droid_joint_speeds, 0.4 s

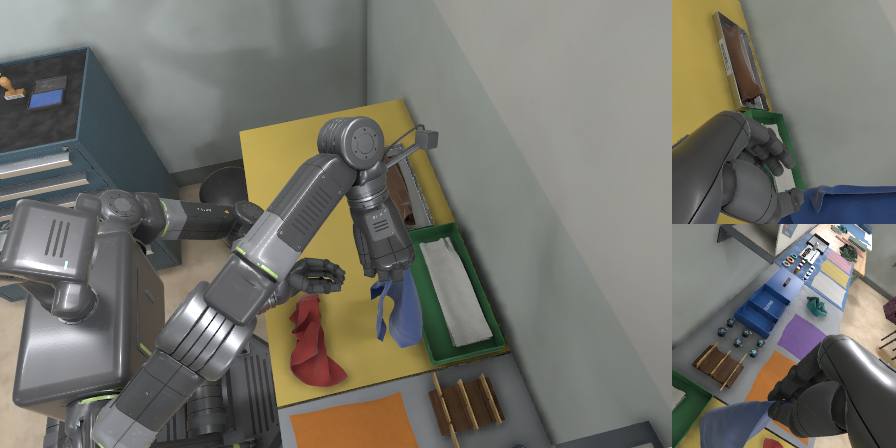R joints 141 -10 -127 38 -68 116 -64, 562 -75 403, 14 1 -99, 5 -100 0, 0, tips 15 40 125, 22 50 126, 3 48 125, -12 47 122, -28 49 109. L joints 52 14 -74 129 -36 -111 168, 468 17 185, 90 -44 2, -43 -86 28, 20, tips 15 -29 125, 21 -64 126, 4 -65 125, -13 -66 121, -28 -67 109. Torso joints 220. Base. Camera 431 -357 1037, 7 51 -86, 97 -23 -6

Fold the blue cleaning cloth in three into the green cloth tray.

[-0.20, -0.12, -0.08, -0.35, -0.05, 0.02, -0.20, 1.00, 0.000, 0.000, 0.000, 0.000, 0.000, 0.000, 0.000, 0.000, 0.000, 0.000, 0.000, 0.000, 0.000, 0.000, 0.000, -0.38, -0.11, 0.33, -0.06, -0.17, 0.30, -0.28, 0.79, 0.000, 0.000, 0.000, 0.000, 0.000, 0.000, 0.000, 0.000, 0.000, 0.000, 0.000, 0.000, 0.000, 0.000, 0.000, 0.093, 0.000, 0.000, 0.000]
